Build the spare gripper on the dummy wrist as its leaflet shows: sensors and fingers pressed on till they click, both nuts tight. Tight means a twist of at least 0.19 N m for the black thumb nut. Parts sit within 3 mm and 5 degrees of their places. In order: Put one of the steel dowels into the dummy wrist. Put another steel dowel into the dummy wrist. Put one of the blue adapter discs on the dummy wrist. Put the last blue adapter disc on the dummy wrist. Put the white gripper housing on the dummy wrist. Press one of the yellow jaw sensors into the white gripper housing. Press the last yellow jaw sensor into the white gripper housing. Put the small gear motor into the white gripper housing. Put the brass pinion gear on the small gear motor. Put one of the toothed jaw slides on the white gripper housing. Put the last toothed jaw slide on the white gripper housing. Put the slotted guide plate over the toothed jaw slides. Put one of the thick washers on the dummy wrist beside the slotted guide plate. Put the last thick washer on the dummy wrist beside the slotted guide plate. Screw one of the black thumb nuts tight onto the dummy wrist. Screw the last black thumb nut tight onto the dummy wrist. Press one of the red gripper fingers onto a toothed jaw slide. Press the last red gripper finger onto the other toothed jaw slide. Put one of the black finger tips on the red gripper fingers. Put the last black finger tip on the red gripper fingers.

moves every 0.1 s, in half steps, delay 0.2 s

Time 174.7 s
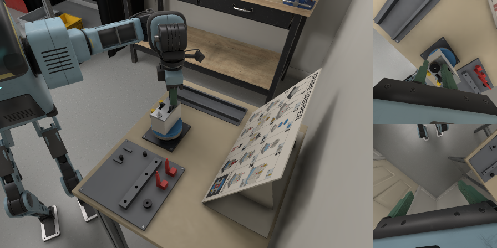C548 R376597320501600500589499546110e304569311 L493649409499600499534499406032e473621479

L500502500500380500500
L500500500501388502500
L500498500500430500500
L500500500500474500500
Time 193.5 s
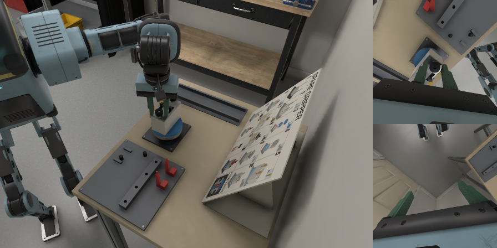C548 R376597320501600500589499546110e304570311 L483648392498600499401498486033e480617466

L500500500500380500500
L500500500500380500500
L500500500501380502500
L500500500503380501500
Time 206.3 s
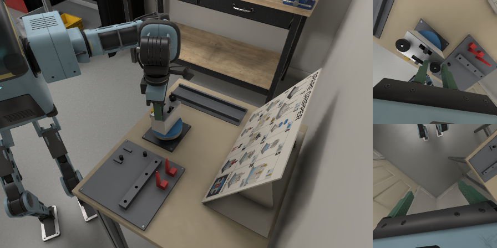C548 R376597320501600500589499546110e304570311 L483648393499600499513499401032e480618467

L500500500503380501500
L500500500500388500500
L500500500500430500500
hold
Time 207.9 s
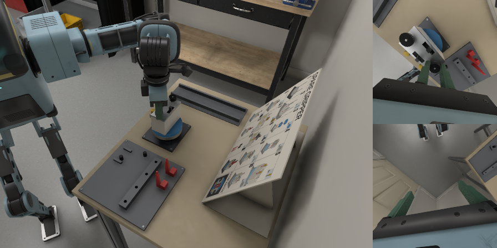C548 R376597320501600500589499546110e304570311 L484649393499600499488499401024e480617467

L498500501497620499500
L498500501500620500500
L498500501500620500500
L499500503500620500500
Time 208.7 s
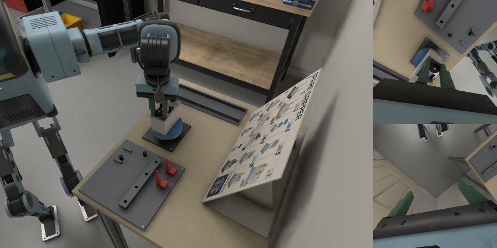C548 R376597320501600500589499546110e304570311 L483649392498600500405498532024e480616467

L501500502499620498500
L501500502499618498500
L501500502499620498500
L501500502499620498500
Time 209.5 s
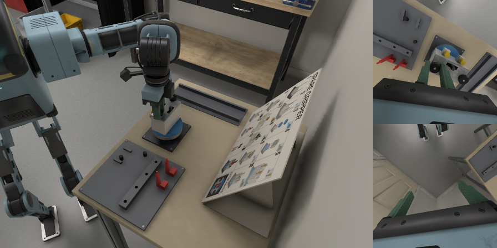C548 R376597320501600500589499546110e304570311 L483649393499600500550501586024e480616467

L500500500498612501500
L500500500497572499500
L500500500500526500500
hold
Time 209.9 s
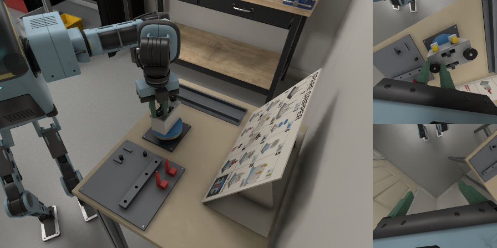C548 R376597320501600500589499546110e304570311 L483649393499600500598501522024e480617467

L500500500500500500500
hold
hold
L500500500500452500510
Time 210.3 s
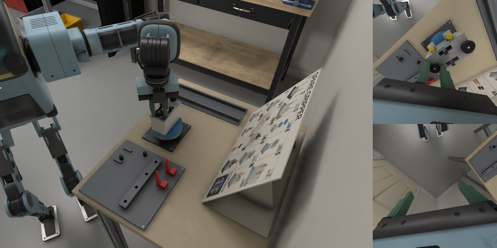C548 R376597320501600500589499546110e304570311 L483649393499600500598501517024e480617467

L500500500500404500508
L500500500501386502500
L500500500501384502500
L500500500500384500500
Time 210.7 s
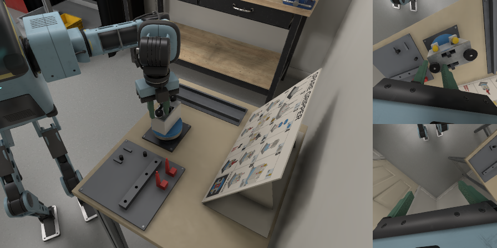C548 R376597320501600500589499546110e304570311 L483649393499600499581501558034e480617467

L500500500502384499500
L500500500501384502500
L500500500501384502500
L500500500501384502500
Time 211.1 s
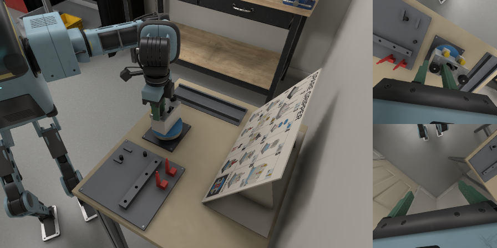C548 R376597320501600500589499546110e304570311 L483649393499600500509500600032e480616467

L500500500500384500500
L500500500500384500500
L499500498501384502500
L500500500503382501500
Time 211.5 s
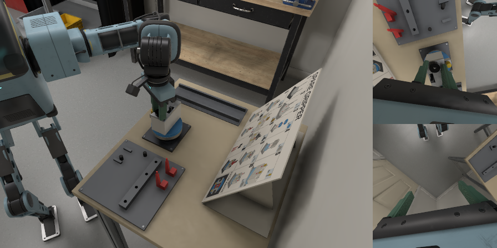C548 R376597320501600500589499546110e304570311 L483649393498600499430500571032e480618467

L500500500503384501500
L500500500500384500500
L500500500500384500500
L500500500501384502500
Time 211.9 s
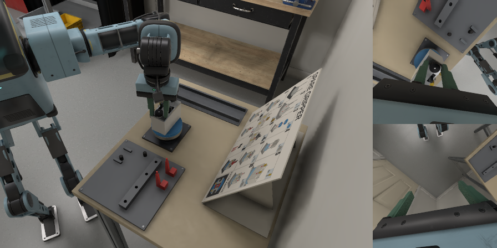C548 R376597320501600500589499546110e304570311 L483649393498600499400498493032e480617467

L500500500501384502500
L500500500502384499500
L500500500502384499500
L500500500501384502500
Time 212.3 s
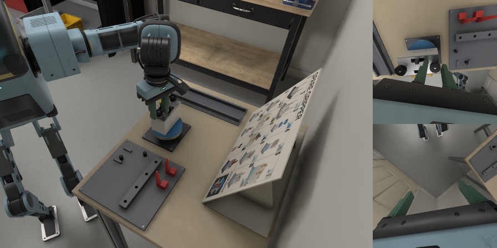C548 R376597320501600500589499546110e304570311 L483649393498600499440498420032e480618467

L500500500501384502500
L500500500503384501500
L500500500502384499500
L500500500500384500500
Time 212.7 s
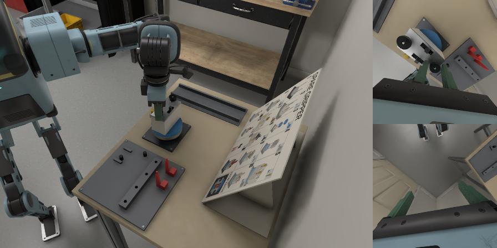C548 R376597320501600500589499546110e304570311 L483649393499600499522499402032e480617467

L500500500500392500500
L500500500501430502500
hold
L500500500500496500500
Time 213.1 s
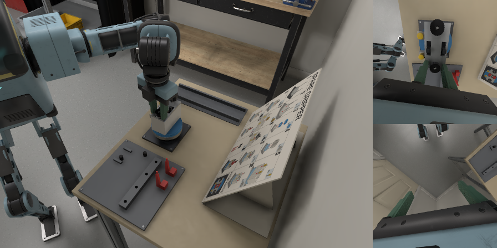C548 R376597320501600500589499546110e304570311 L483649393499600499585500447032e480617467

hold
hold
L500500500500548500482
L500500500500594500500
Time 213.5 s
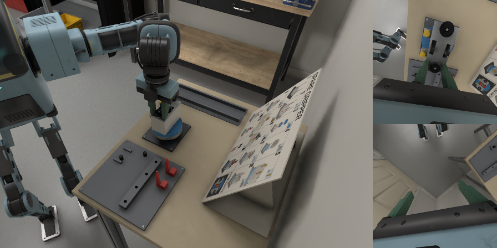C548 R376597320501600500589499546110e304570311 L483649393499600499588500452032e480617467

L500500500500610500500
L500500500499612498500
L500502500497612499500
L500502500498612501500
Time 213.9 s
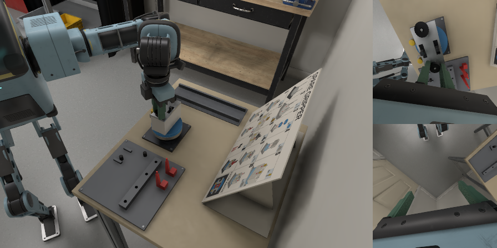C548 R376597320501600500589499546110e304570311 L483649393499600499531500405023e480616467

L500502500500612500500
L500502500499612498500
L500502500497612499500
L500502500498614501500
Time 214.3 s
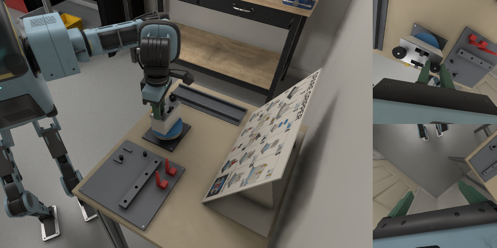C548 R376597320501600500589499546110e304570311 L483649393499600499451499413023e480616467

L500502500500614500500
L500502500498612501500
L500502500497612499500
L500502500497612499500
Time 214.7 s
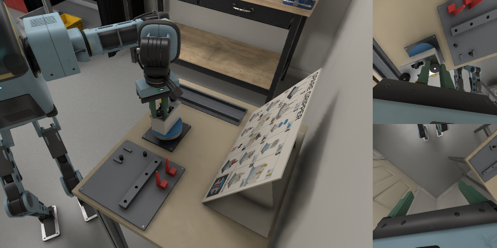C548 R376597320501600500589499546110e304570311 L483649393498600499403498478023e480616467

L500502500500614500500
L500502500500606500500
L500502500500568500500
hold
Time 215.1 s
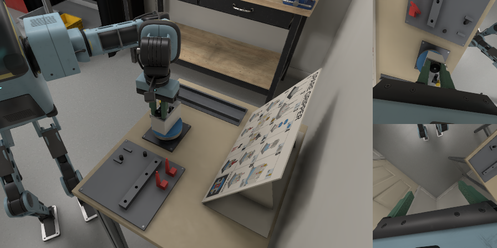C548 R376597320501600500589499546110e304570311 L483649393498600500416499555023e480616467

L500500500500506500500
hold
L500500500500510500500
L500500500500550500500
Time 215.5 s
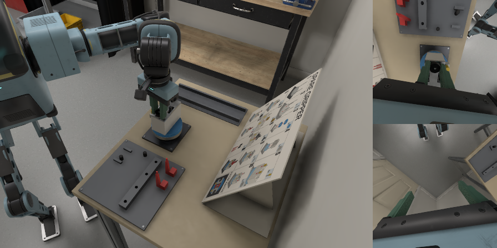C548 R376597320501600500589499546110e304570311 L483649393498600500423499564023e480616467

L500500500499586498500
L500500500498566501500
L500500500500526500500
L500500500500506500500
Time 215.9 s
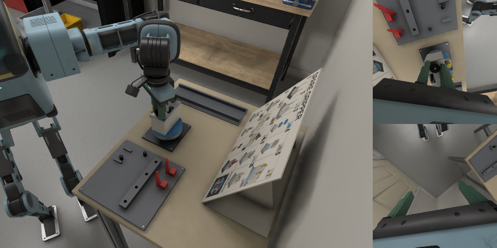C548 R376597320501600500589499546110e304570311 L483649393498600499455500589024e480616467

hold
hold
L500500500500548500500
L500500500500588500500
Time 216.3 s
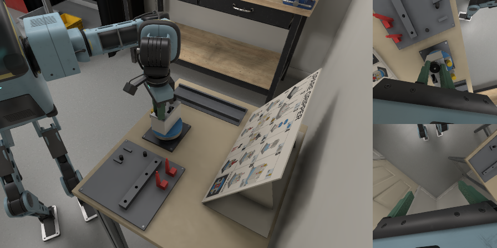C548 R376597320501600500589499546110e304570311 L483649393498600500458500591024e480616467

L500500500500568500500
L500500500500528500500
hold
hold
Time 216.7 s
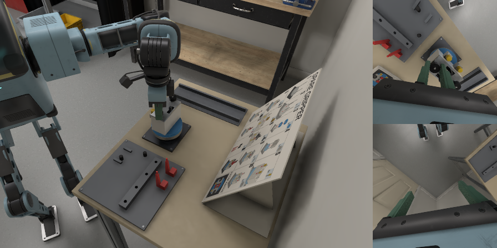C548 R376597320501600500589499546110e304570311 L483649393498600500499500600024e480615467

L500500500500500500510
L500500500500500500508
hold
hold
